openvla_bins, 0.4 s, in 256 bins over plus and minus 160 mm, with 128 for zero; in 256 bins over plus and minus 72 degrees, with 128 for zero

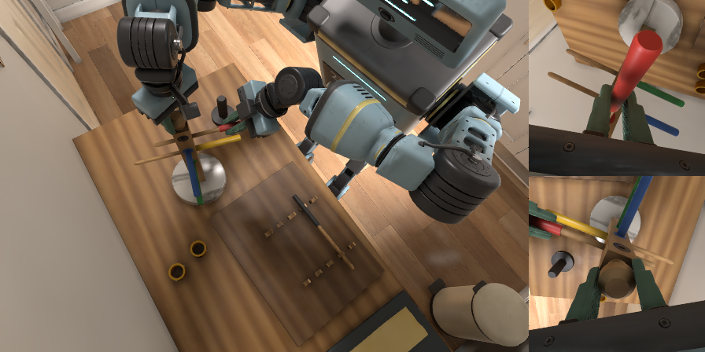R -179 -113 656, -5 39 92, -60 72 -34, 35. L -79 -115 739, -69 26 67, 28 96 -9, 14. Base. Camera 925, 5 -37 -93

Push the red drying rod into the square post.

128 128 128 128 128 128 59 91 138 122 128 128 128 0 128 128 128
